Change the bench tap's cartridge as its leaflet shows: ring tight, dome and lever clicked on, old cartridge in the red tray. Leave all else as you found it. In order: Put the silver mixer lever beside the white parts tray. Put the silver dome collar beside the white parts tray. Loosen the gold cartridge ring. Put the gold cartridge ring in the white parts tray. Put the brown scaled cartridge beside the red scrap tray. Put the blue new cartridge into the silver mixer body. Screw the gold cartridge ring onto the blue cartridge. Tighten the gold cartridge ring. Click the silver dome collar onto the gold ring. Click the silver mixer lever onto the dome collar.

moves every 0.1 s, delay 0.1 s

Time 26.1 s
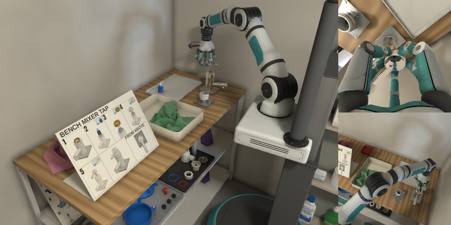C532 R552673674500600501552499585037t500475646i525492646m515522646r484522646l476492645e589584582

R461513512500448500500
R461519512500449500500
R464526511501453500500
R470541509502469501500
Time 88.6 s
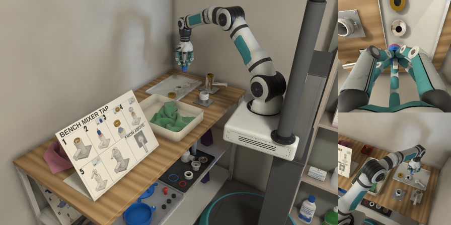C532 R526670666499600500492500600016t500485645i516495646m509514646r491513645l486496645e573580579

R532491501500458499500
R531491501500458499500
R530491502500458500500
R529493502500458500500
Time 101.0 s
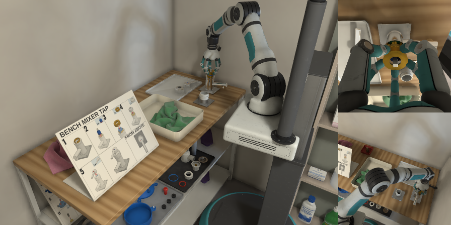C532 R565685670500600500500500400044t500472645i529491646m518526646r483525645l473492645e588576582

R500506499
R500504499
R501502498
R501501498
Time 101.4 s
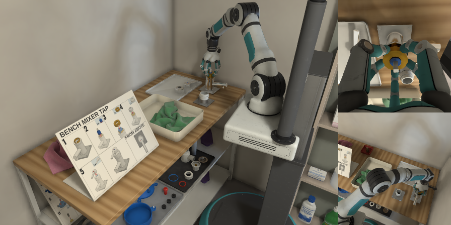C532 R565688670500600500500500400044t500472645i529491646m518526646r483525645l473492645e588577583

Ri459517468m475461466l539513471
hold
Rm476461467
R500501498500502500500
R500501498500509500500
R501501498500518501500
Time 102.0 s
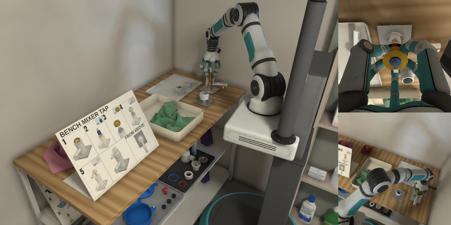C532 R565688670501600500494500400044t500472645i529491646m519525646r483525645l473492645e588577583

R501501498501531501500
R501501498500543500500
R501501498500550500500
R501501498500553500500
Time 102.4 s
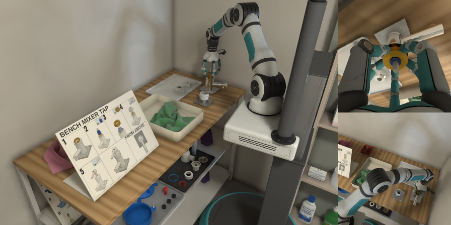C532 R565688670500600500442500419044t500472645i529491646m519525646r483525645l473492645e588577583

R501501498500555500500
R501501498500556500500
R501501498501555500500t500529482i459518467l539513472
R501501498501555500500
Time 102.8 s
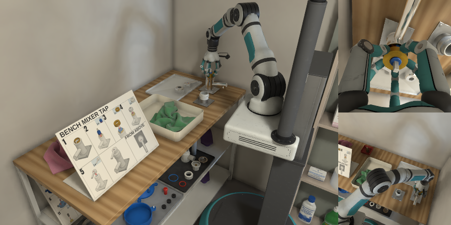C532 R565688670500600500403500475044t500472645i529491646m519525646r483525645l473492645e588577583

R500501498500555500500
R500501498500556500500
R500501498500556500500
R500501498500555500500
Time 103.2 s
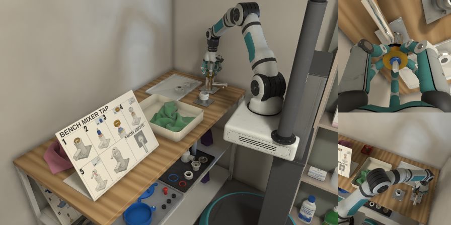C532 R565688670500600500421500561044t500472645i529491646m518525646r483525645l472492645e588577583

R500501498500555500500
R500501498500555500500
R500501498500555499500
R500501498500555499500
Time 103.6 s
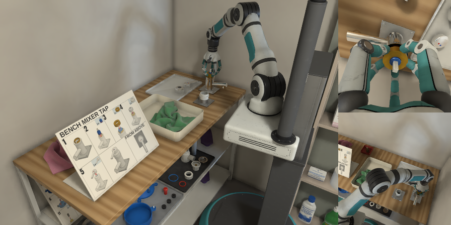C532 R565688670499600500478500598044t500472645i529491646m519525646r483525645l473492645e588577583

R500501499500555500500
R500501499500556500500
R500501499500556500500i459518468l539512473
R500501499500555500500
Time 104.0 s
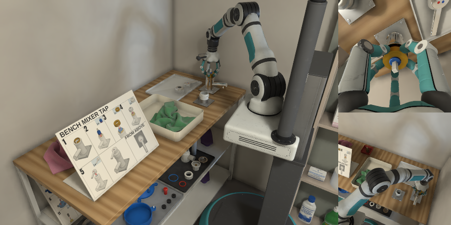C532 R565688669500600500555500583044t500472645i529491646m518525646r483525645l472492645e588577583

R500501499500555500500
R500501499499555500500
R500501499499555500500
R500501499500555500500
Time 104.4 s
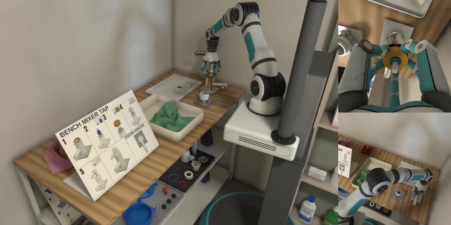C532 R565688670500600500600500508044t500472645i529491646m518525646r483525645l473492645e588577583

R501501499500556500500
R501501499500555500500t501527485i462518471m477463470r524467472l536511476
R501501499500551500500t501521489i468517478m481468477r521472479l529509483
R501501499500546501500t500515493i476511487m486476486r515480487l521507490
